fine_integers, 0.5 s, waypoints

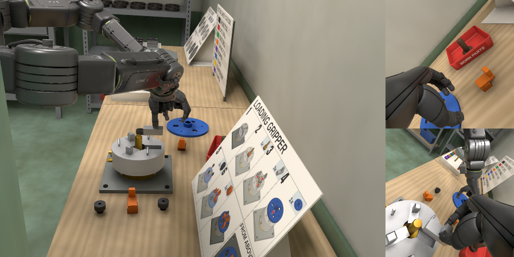R 536 3 1026, -4 1 -100, 5 100 1, 3, tips 13 28 104, 13 50 105, 6 38 53, -9 35 47, -18 35 43. L 601 220 942, 3 2 -100, -99 11 -3, 38, tips 12 -14 104, 20 -65 105, 5 -64 105, -8 -34 56, -18 -33 50. Base. Camera 538 -916 1447, 10 90 -43, 99 -7 7
53644,272,102606,-706,-31002,-187,310,1283,2814,10403,1318,4978,10530,554,3791,5269,-864,3501,4708,-1819,3490,4312,60056,22042,94200,-20677,23202,-125,3767,1232,-1431,10442,1961,-6486,10537,508,-6431,10528,-826,-3374,5585,-1823,-3258,5046,0,0,0

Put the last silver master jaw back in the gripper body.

53687,560,99239,-162,-31039,-277,0,1383,3952,10018,1507,3843,10135,552,3790,5257,-882,3518,4692,-1784,3491,4302,65093,31663,91097,-22418,22040,-75,3754,1248,-1442,10448,1964,-6549,10555,508,-6434,10531,-828,-3378,5616,-1807,-3260,5054,11,0,1
